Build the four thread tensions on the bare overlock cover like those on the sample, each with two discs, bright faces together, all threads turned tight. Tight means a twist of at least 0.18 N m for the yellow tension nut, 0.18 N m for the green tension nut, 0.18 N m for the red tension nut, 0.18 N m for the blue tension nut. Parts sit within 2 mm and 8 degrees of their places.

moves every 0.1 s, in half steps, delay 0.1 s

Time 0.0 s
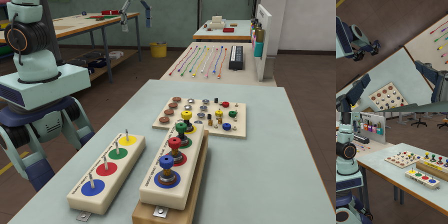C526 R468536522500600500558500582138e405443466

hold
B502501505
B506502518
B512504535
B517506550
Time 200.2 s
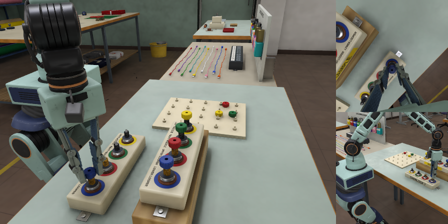C526 R459579347500600500421500438025e429461414

hold
R502500502500498500509
R502500502500494500500
R502502502502484500500
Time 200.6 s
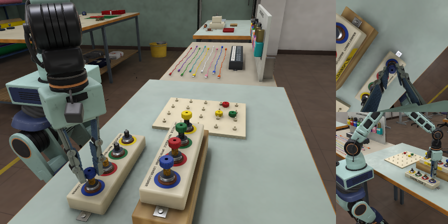C526 R459579347500600500421500438028e429461415

R498502500502448500500
R498502500500410500500
R498500500500394500500
R498500500500392500500e471498485
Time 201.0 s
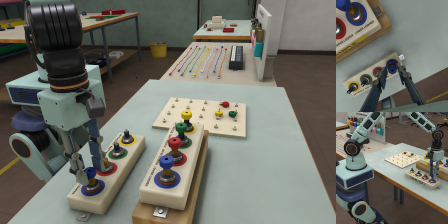C526 R459579347500600500459500409034e427461413

R500500500500390500500
R500500500500392500500
R500500500500394500500
R500500500500390500500e467504484
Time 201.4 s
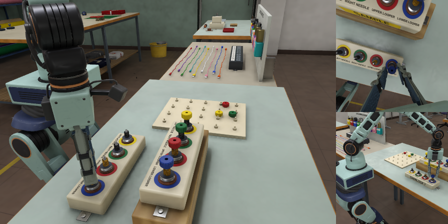C526 R459579347500600500539500408034e421461410

R500500500500390500500
R498500500502394500500
R500500500502392500500
R500500498500392500500
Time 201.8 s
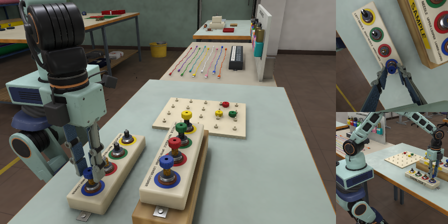C526 R459579347500600500594500467034e415462407

R500500500500392500500e469508485
R500500502500392500500
R498500500500392500500
R500500500500390500500
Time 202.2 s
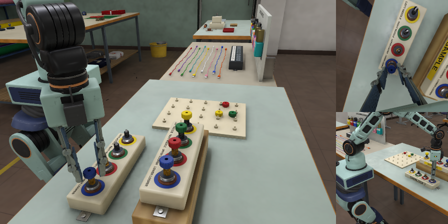C526 R459579347500600500588500547034e409464404

R500500500500392500500e468516479
R500500498500394500500
R500500498500392500500
R502502500500392500500
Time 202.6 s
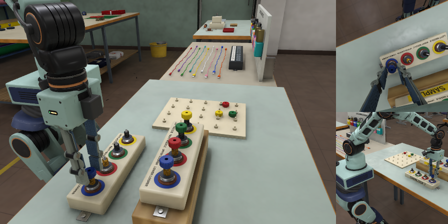C526 R459579347500600500525500597034e402467400

R500500500500392500500e468522479
R498500500500390500500
R498500500500394500500
R500500500500392500500
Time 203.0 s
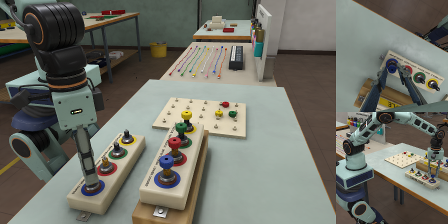C526 R459579347500600500445500584034e396471396

R500500500500392500500e472530481
R500502500500392500500
R500502500500394500500
R500500500500400500466
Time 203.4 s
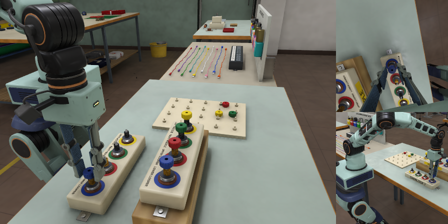C526 R459579347500600500401500516034e390477392

R500500500500434500500
R500500500500472500500e493510493
R500500500500492500500
hold
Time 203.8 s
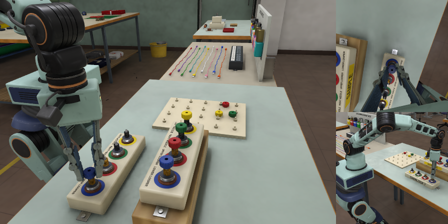C526 R459579347500600500403500475025e387481390

hold
hold
hold
R500500500500546500500
R500500500500590500500
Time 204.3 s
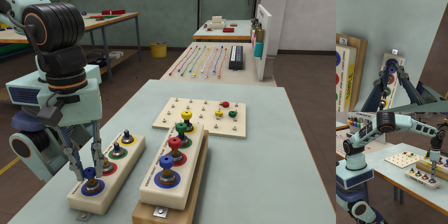C526 R459579347500600500403500475024e387481390

R500500500500606500500e521476515
R502500500500604500500
R502500500500606500500
R502500500500604500500
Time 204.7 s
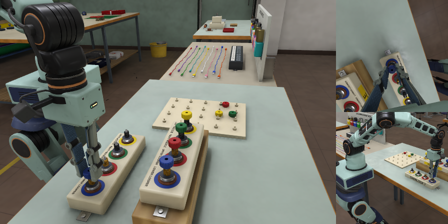C526 R459579347500600500412500548024e391475393

R502500500500606500500e525478516
R502500500500606500500
R502500500500606500500
R502500500500606500500
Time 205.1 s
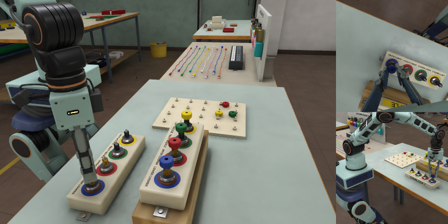C526 R458579347500600500473500596024e397470397

R504500499500606500500e527486515
R504500499500604500500
R504500499500606500500
R504500499502604500500
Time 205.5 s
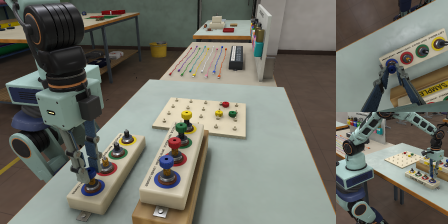C526 R458579347500600500542500591024e403466401

R504500499500604500500e525490514
R502500500500606500500
R502500500500606498500
R502500500500600500500
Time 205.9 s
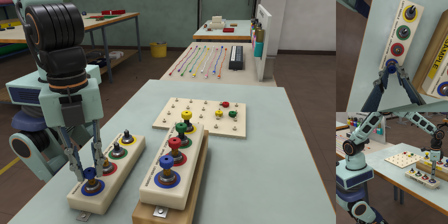C526 R458579347500600500595500533024e410464404

R502500500500574500500
R502500500500546500500
R502500500500534500500
R502500500500532500500
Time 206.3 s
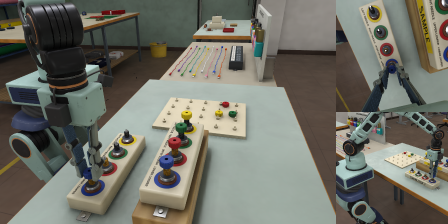C526 R459579347500600500594500466024e414462407

R502500500500530500500e502498502
R502500500500530500500
R502500500500532500500
R502500500500532500500
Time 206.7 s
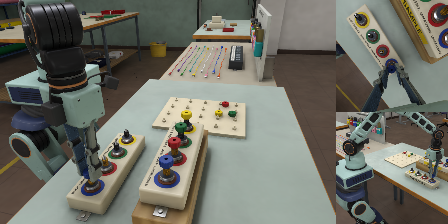C526 R459579347500600500583500444024e416462407

R502500500500530500500
R502500500500530500500
R502500500500530500500
R502500500500530500500
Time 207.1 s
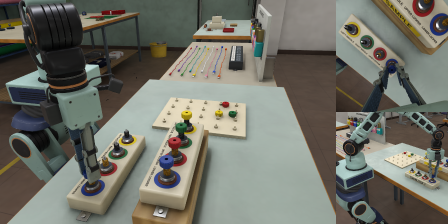C526 R459579347500600500567500426024e418462408

R502500500500532500500
R502500500500532500500
R502500500500530500500
R502500500500530500500
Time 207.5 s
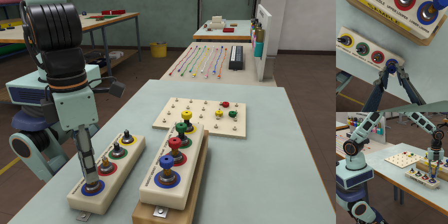C526 R459579347500600500547500412024e420461410

R502500500500530500500e502500502
R502500500500532500500
R502500500500532500500
R502500500500530500500
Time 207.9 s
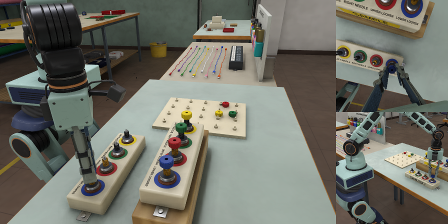C526 R459579347500600500527500404024e421461410

R502500500500530500500
R502500502500532500500
R502500502500532500500
R502500502500530500500
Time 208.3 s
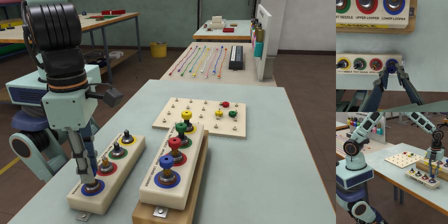C526 R459579347500600500500500400024e423461411

R502500502500530500500
R502500502500530500500
R502500502500532500500
R500500502500532500500e502502500
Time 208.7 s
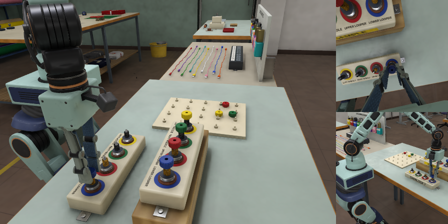C526 R459579347500600500477500403024e425461412

R500500500500488500500
hold
hold
hold
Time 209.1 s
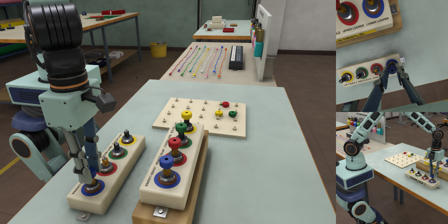C526 R459579347500600500475500403024e424461412

hold
R498500500500498500510
hold
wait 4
R500498500500498500500
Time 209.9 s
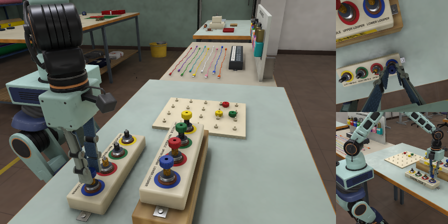C526 R459579347500600500476500403026e424461412

hold
hold
hold
R500486500
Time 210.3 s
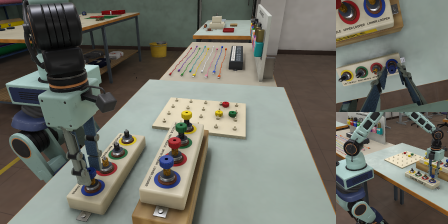C526 R459579347500600500476500403034e424461412

R500468502500498500500
R508450509500486500500
R515442518500472500500
R528446530500464500500
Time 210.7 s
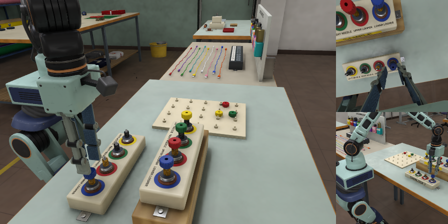C526 R460571348500600500484500401034e423459415

R536456542500462500500
R541466548500464502500
R543472549500464502500
R548478550502462500500
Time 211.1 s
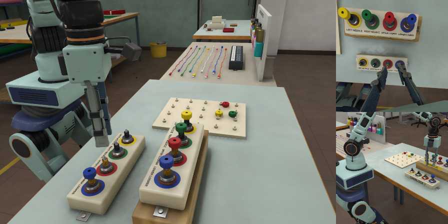C526 R468562358500600499512499401034e422454422

R546482551502464500500
R546486553500464500500
R546488553500464500500
R548490552502464500500
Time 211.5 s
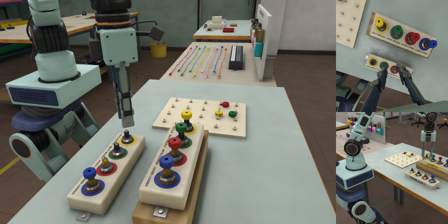C526 R478558369500600499540499408034e423452427

R548492552502464500500
R548494554500464500500
R546496555500464500500
R548498554500464500500
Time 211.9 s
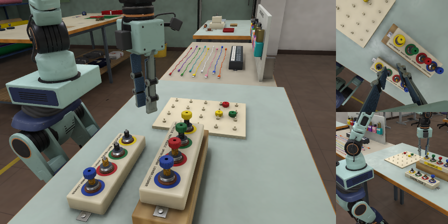C526 R488556381500600499563500423034e425451431

R548498552502464500500
R546500553502464500500
R548502554500462500500e512504500
R548502554500464498500
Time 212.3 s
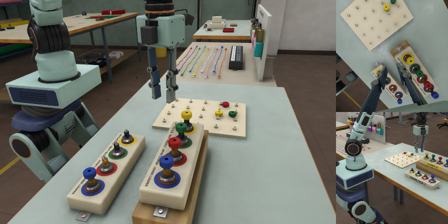C526 R499556393500600500583500444034e428451433

R546502553502464498500
R546504553500464500500
R548506554500464500500
R548508552500464500500
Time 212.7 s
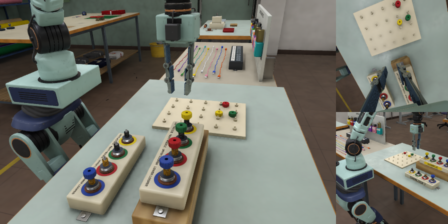C526 R509557405500600499595500469034e433453433

R546508553500464500500
R548510552502464500500
R548510554502464500500
R546512553500464498500
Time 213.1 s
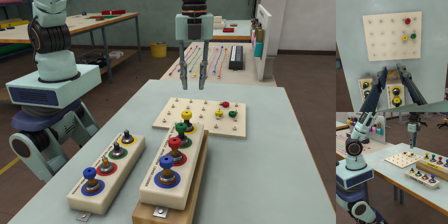C526 R520559417500600500600500496034e439456433

R546514553500464498500
R548514552500464500500e536524496
R546518551500464500500
R546520553502462500500
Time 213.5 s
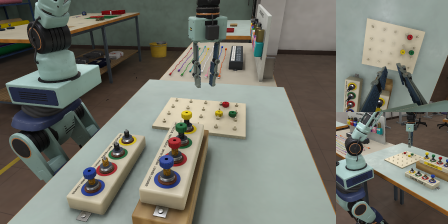C526 R530562428500600500597500524034e447460433

R546520553502462498500
R546524551500464498500
R543526549500464500500
R543530549500464500500
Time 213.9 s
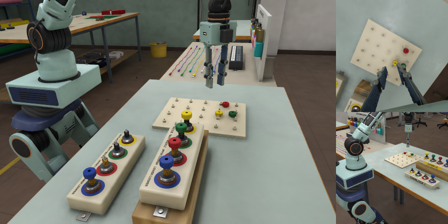C526 R540567440500600500586500550034e456467434

R543534547500464498500
R540540544500464498500
R536546540500464498500
R528552532502466500500
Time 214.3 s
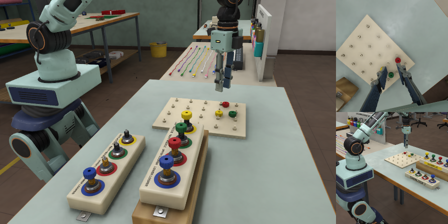C526 R549575450500600500569501572034e466476437

R518554523502470500500e528542495
R510544510500482498500
R503530504500494498500
R500514502
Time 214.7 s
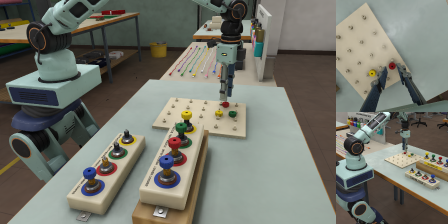C526 R553585454500600500555500584034e472484438

hold
hold
hold
R502510498500502500500
R503520495
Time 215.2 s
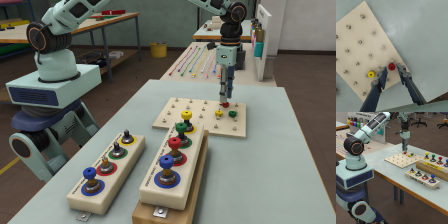C526 R553586454500600500555500584034e472485437

R504524497500502500500
R502522500
R500516500
R500510500
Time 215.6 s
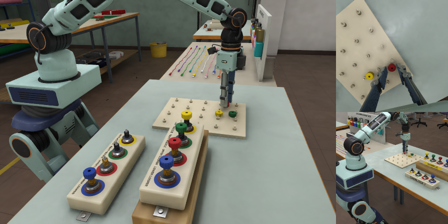C526 R553591454500600500556500583034e474487437

R500504500
hold
R500500500500500500466
hold
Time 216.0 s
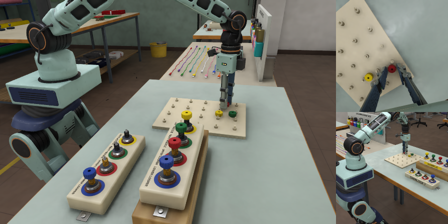C526 R553592454500600500556500583034e474488437

hold
hold
hold
hold
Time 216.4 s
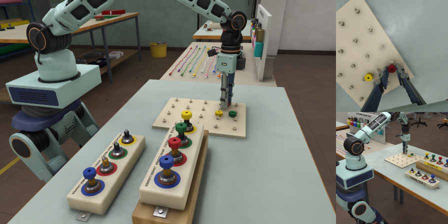C526 R553592454500600500556500583025e474488437

hold
hold
R500484500
R498466500
R491440494500498500500
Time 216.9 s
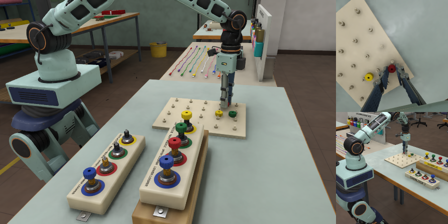C526 R553591454500600500556500583025e474487437

R483422483500496500500
R465418464500494500500
R448428448500492502500e443446465
R440440439500492502500
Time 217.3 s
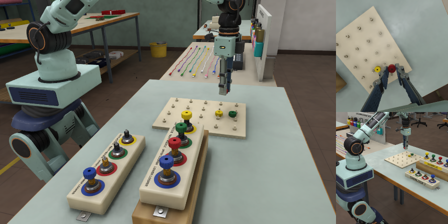C526 R549576449501600500554500584025e466477436

R435450432500494502500
R431460431500494502500
R429464429500492502500
R428470427500492502500
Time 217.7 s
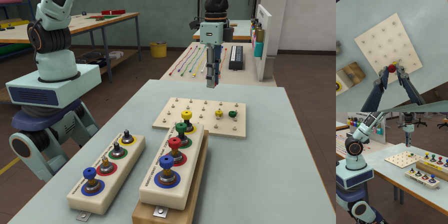C526 R535564435501600500549500587025e451466429

R428474425500492502500
R426478426500492502500e434474483
R426482426500494502500e436476485
R426486426500494502500e441478490
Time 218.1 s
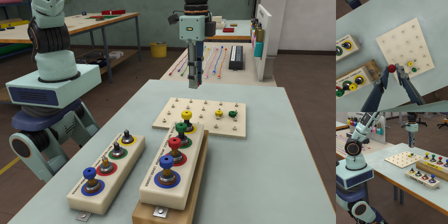C526 R519558419501600500543499590025e436458425

R426488424500492502500e444480494
R426492426498492500500e446484495
R426494426498494500500
R424498424500494502500
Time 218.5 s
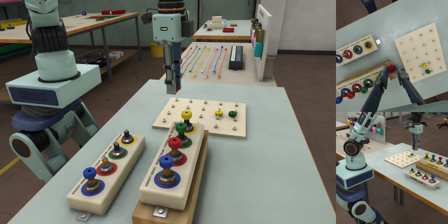C526 R502556402501600500538499592025e423453424

R426502424500494502500
R426508424498492502500
R426514426498492500500
R426520426500494500500
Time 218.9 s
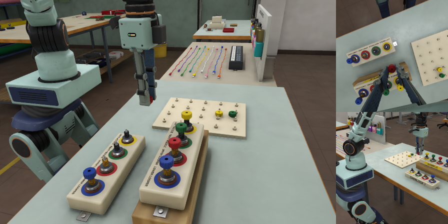C526 R486556386500600500534500594025e414452422

R426526426500494500500
R430538429498492500500e470516467
R440548439498492500500e473522462
R455558455
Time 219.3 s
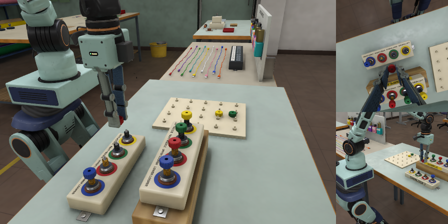C526 R470562369501600501528499596025e406454417

R473558472498496500500
R488548488
R497532496
R500514500
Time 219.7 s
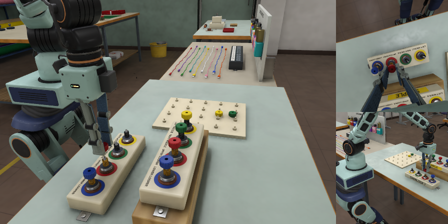C526 R463574362501600500525500597025e404458410

hold
hold
R500500500
hold
R500504500
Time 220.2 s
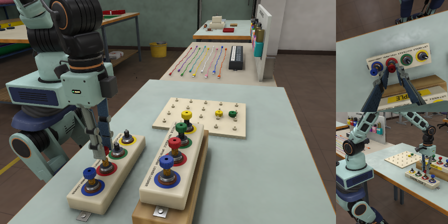C526 R463576362500600500525500597025e405459410

R500506498
R500506498
R500504500
R500504502
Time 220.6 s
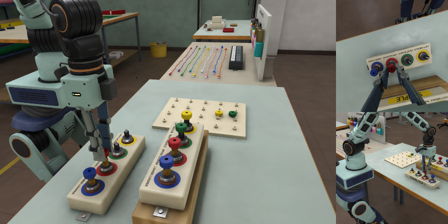C526 R463577362500600500525500597025e405459409

R500504500
R500504500
R500504500
R500506500
R500500500
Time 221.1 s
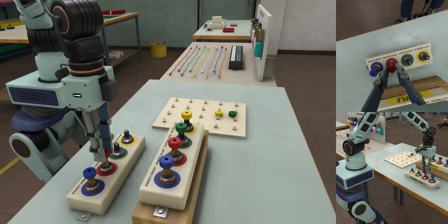C526 R463578362500600500525500597024e405459409

hold
hold
hold
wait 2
R500502500502512500500
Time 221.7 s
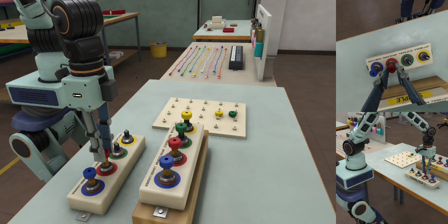C526 R463578362500600499525501597024e405459409

R500502500502528500500
R500504500502560500500
R500504500502590500500
R500504500502602500500
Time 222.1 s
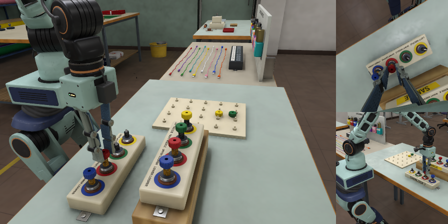C526 R463578362500600500556500583024e407459410

R500504500502604500500e523494514
R500504502502604500500
R500504502500606500500
R500504502500606500500e522496512
